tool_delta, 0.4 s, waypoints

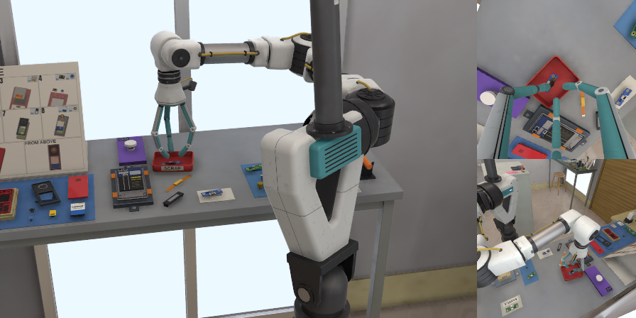R -175 853 1669, 1 100 -5, 30 -5 -95, 30, tips 0 -22 199, 19 11 200, -18 10 200. Base. Camera 901, 0 46 89, 100 0 0

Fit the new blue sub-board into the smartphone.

R548651496497501492501t500500500i499500500m500500500 B500500500
